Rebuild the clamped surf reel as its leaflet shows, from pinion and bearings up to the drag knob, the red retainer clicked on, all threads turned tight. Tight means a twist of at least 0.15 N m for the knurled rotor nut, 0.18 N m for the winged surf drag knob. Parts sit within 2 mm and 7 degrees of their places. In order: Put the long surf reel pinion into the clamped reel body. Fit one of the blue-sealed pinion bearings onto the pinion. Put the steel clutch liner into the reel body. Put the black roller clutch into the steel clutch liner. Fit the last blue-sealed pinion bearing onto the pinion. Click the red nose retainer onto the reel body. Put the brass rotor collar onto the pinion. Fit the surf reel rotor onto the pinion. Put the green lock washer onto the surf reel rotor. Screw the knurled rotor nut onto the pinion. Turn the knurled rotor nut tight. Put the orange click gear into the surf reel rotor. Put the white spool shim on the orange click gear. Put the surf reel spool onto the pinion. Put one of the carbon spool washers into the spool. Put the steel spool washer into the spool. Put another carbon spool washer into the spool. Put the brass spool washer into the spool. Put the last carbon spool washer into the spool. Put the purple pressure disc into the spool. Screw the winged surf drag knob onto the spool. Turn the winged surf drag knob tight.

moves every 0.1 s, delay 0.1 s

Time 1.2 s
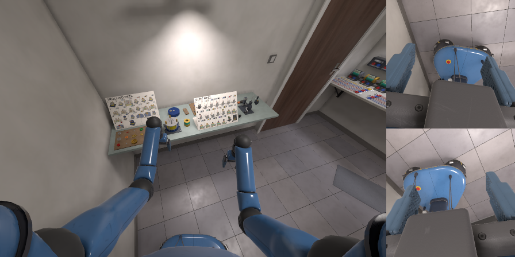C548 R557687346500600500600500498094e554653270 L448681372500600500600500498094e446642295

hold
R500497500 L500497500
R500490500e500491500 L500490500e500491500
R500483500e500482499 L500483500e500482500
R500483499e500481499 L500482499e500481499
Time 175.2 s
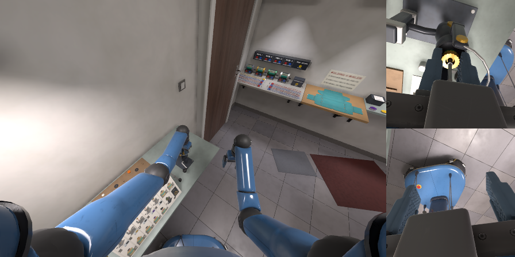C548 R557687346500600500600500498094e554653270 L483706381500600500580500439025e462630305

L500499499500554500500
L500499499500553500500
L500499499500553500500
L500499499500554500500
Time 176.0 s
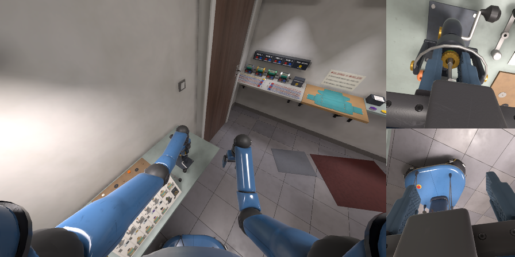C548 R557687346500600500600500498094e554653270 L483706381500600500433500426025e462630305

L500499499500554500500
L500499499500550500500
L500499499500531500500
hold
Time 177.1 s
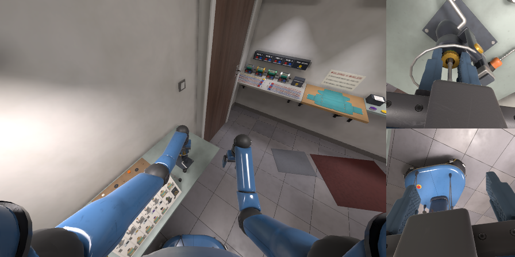C548 R557687346500600500600500498094e554653270 L483706381500600500400500506025e462630305

hold
L500497500
L500494500
L500492500500496500500
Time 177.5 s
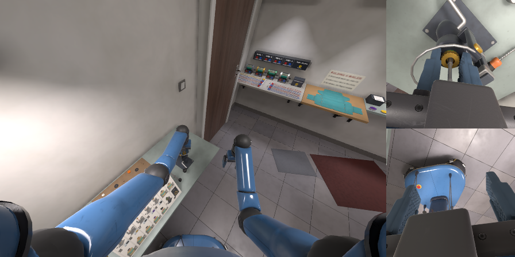C548 R557687346500600500600500498094e554653270 L483705381500600500400500506028e462630306

L500492500500489500500
L500494500500472500500
L500496499500455500500
L500498499500448500500
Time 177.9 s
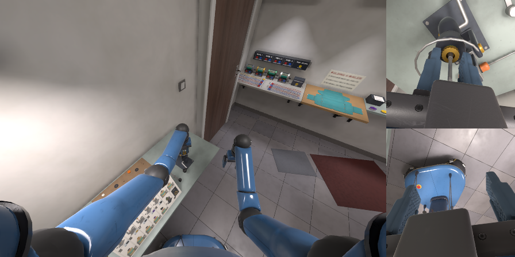C548 R557687346500600500600500498094e554653270 L483702381500600500403500474028e462631305

L500500500500447500500
L500500500500447500500
L500500500500446500500
L500500500500446500500
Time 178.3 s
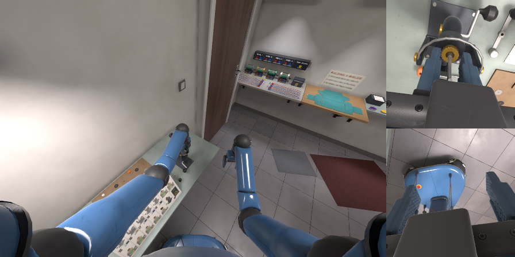C548 R557687346500600500600500498094e554653270 L483702381500600500453500412028e462631304

L500499500500446500500
L500499499500446500500
L500500499500446500500
L500500500500446500500
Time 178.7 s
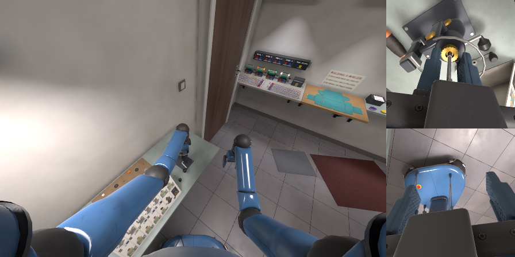C548 R557687346500600500600500498094e554653270 L483702381500600500533500406028e462631304

L500499501500447500500
L500500500500447500500
L500500499500447499500
L500500499500446499500
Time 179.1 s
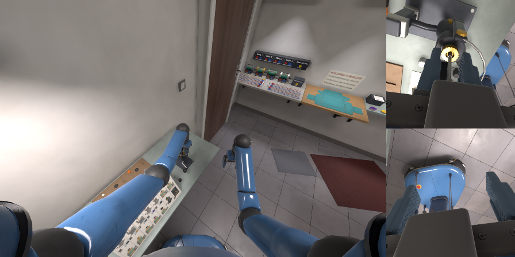C548 R557687346500600500600500498094e554653270 L483702381500600500592500460028e462631305

L499499500500446500500
L500499500500447500500
L500500500500446500500
L500500499500446500500
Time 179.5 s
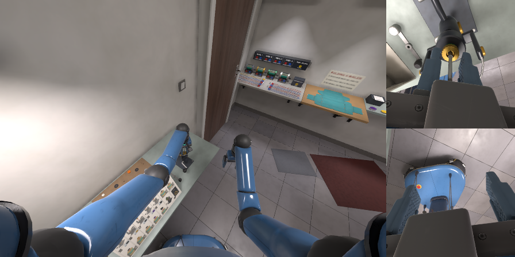C548 R557687346500600500600500498094e554653270 L483702381500600500591500541028e462631305

L500499500500446500500
L500500500500446500500
L500500500500446500500
L500499500500447500500
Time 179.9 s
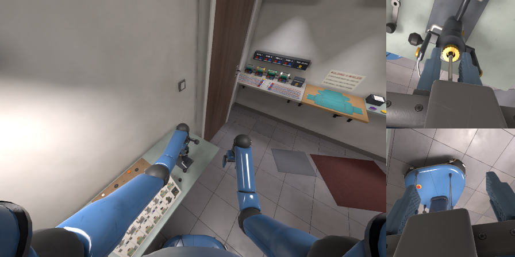C548 R557687346500600500600500498094e554653270 L483702381500600500531500595028e462631305

L500499500500447500500
L500500500500446500500
L500500500501446500500
L500503500501446500500
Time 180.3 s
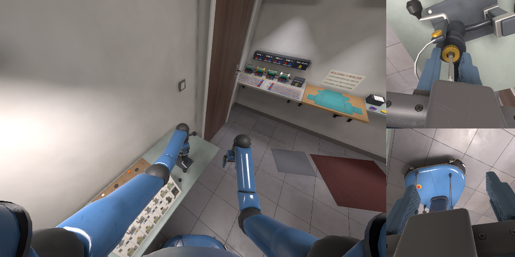C548 R557687346500600500600500498094e554653270 L483702381500600499452500587028e462630305

L500506499500450500500
L500508499500469500500
L500509500
L500505500
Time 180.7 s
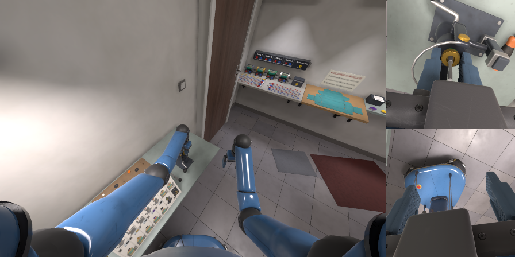C548 R557687346500600500600500498094e554653270 L483705381500600500411500546028e462630305

hold
hold
hold
L500500500500504500487
L500500500500511500500
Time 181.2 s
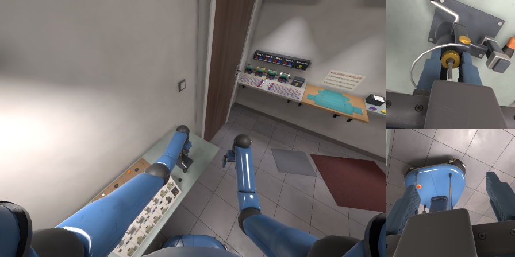C548 R557687346500600500600500498094e554653270 L483706381500600500412500547028e462630306

L500499500500528500500
L500500500500545500500
L501500499500552500500
L501500499500553500500
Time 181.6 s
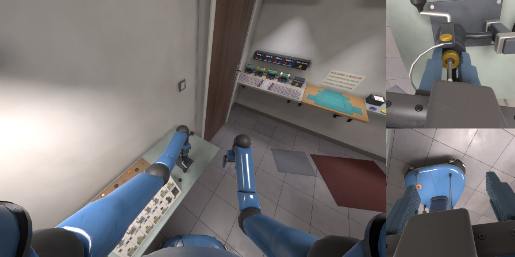C548 R557687346500600500600500498094e554653270 L483706381500600500446500584024e463630306

L501500499499554500500
L501500499500554500500
L501500499500554500500
L501500499499554500500
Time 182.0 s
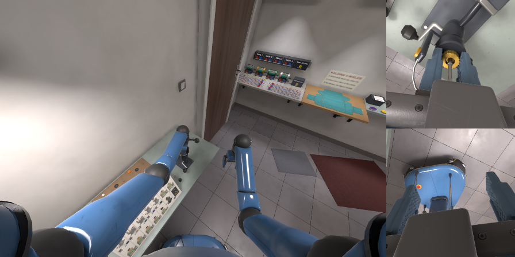C548 R557687346500600500600500498094e554653270 L483706381500600500525500597024e463630305

L501500499499554500500
L501500499500554500500
L501500498500553500500
L501500498499554500500
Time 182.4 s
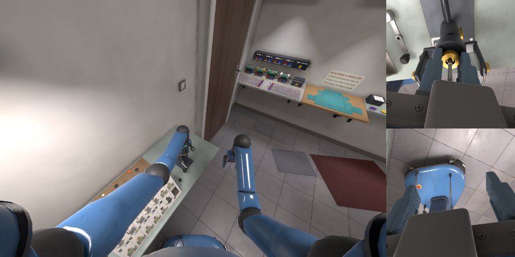C548 R557687346500600500600500498094e554653270 L483706381500600501588500547024e463630306

L501500498499554500500
L500500498500554500500
L500500498500554500500
L500500498499554501500
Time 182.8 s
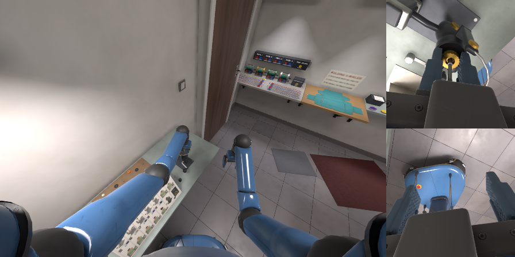C548 R557687346500600500600500498094e554653270 L483706381500600501594500467024e462630305

L500500498499553501500
L500500498500553500500
L500500499500554500500
L500500499500554501500
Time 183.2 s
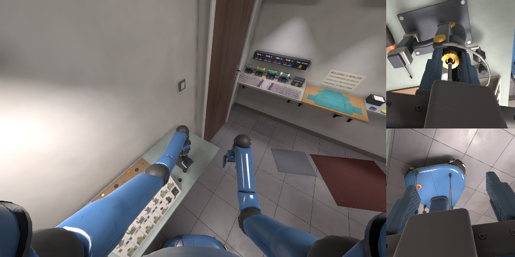C548 R557687346500600500600500498094e554653270 L483706381500600500540500408024e462630305

L500500499500554501500
L500500499500554500500
L500500499500553500500
L500500499500554500500
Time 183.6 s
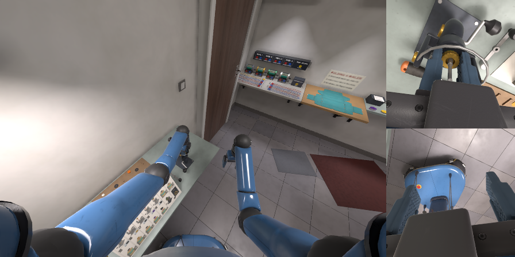C548 R557687346500600500600500498094e554653270 L483706381500600500459500409024e463630306

L500500499500554500500
L500500499500554500500
L500500499500554500500
L500500499500550500500
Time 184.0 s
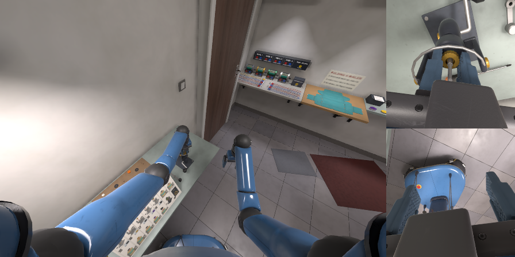C548 R557687346500600500600500498094e554653270 L483706381500600500405500469024e463630306

L500500500500531500500
hold
hold
hold
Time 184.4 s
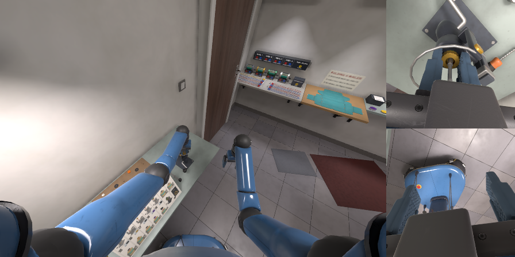C548 R557687346500600500600500498094e554653270 L483706381500600500400500506024e463630306

L500500500500500500510
L500500500500500500504
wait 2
L500498500
L500495499
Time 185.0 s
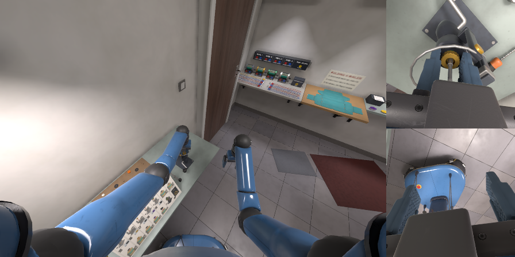C548 R557687346500600500600500498094e554653270 L483706381500600500400500506028e462630306

L500493499500498500500
L500491500500494500500
L500492500500481500500
L500495500500463500500
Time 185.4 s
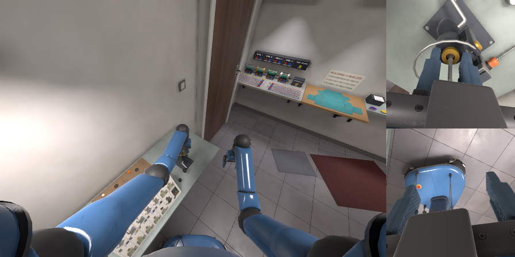C548 R557687346500600500600500498094e554653270 L483703381500600500400500498028e462631305

L500498500500451500500
L500500499500447500500
L500500499500446500500
L500500500500446500500
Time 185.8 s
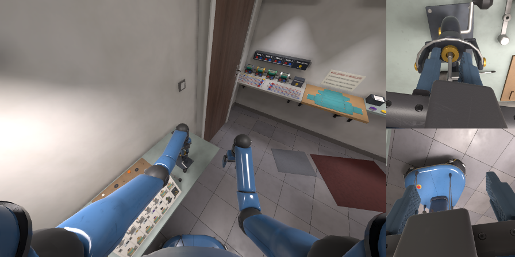C548 R557687346500600500600500498094e554653270 L483702381500600500428500431028e462631304

L500499500500446500500
L500499500500446500500
L500500499500446500500
L500500499500447500500
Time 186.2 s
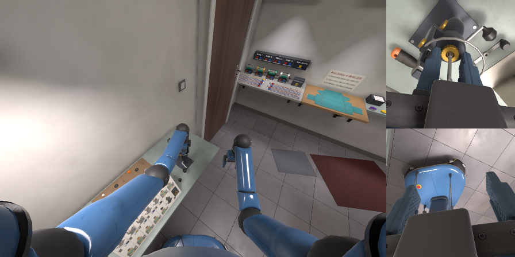C548 R557687346500600500600500498094e554653270 L483702381500600500503500400028e462631305

L500500500500447500500
L500499500500446500500
L500499500500446500500
L500500500500446499500
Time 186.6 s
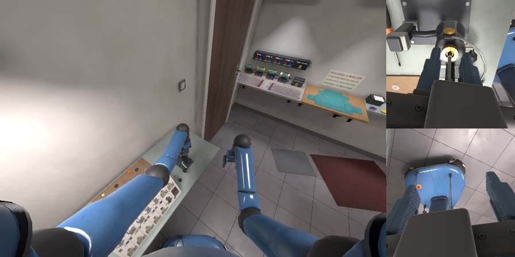C548 R557687346500600500600500498094e554653270 L483702381500600500575500434028e462631305

L500500500500446499500
L499500499500446500500
L500500499500447500500
L500500500500447500500
